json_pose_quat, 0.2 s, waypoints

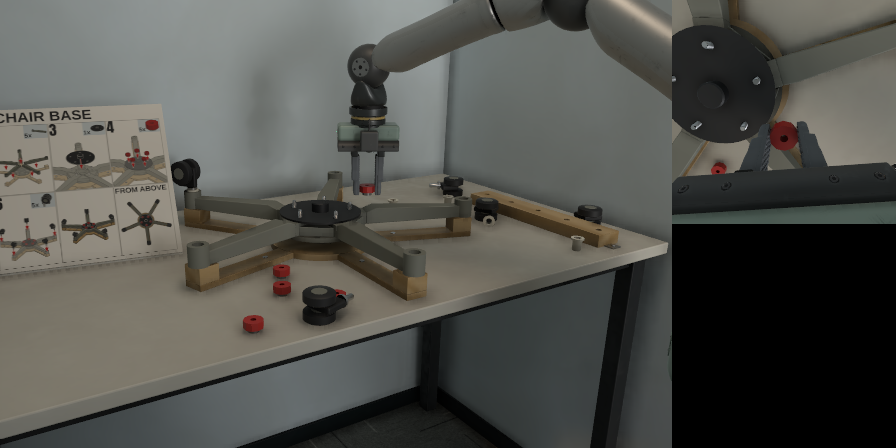R 697 -39 125, -1 0 -100, -81 -58 0, 29. Camera 75 974 427, 54 -79 -30, -82 -57 1
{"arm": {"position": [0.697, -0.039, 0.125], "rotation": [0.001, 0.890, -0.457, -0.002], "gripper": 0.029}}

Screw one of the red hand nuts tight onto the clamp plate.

{"arm": {"position": [0.730, -0.053, 0.122], "rotation": [0.000, 0.957, -0.291, 0.003], "gripper": 0.019}}
